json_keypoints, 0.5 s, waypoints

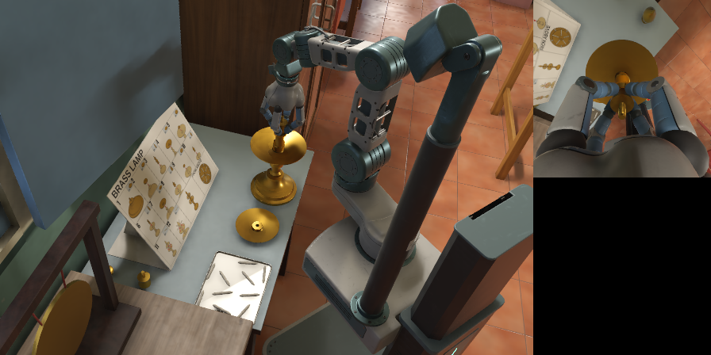R 500 25 268, 0 0 -100, -84 -54 0, 20, tips 0 -20 156, 20 0 157, 0 19 157, -19 0 157. Base. Camera -376 748 1217, 55 -43 -72, -56 -83 7
{"arm": {"points": [500.2, 25.0, 387.7, 517.0, 36.0, 267.6, 483.1, 14.0, 267.7], "thumb": [0.0, -20.4, 156.1], "index": [20.3, 0.0, 156.6], "middle": [0.0, 19.1, 156.9], "ring": [-19.1, 0.0, 156.7]}, "base": [0.0, 0.0, 0.000]}

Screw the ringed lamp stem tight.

{"arm": {"points": [499.8, 25.4, 387.7, 501.9, 47.6, 267.6, 498.2, 2.4, 267.7], "thumb": [0.0, -22.3, 155.6], "index": [23.0, 0.0, 156.6], "middle": [0.0, 21.7, 156.8], "ring": [-22.1, 0.0, 156.7]}, "base": [1.0, 0.0, -0.001]}
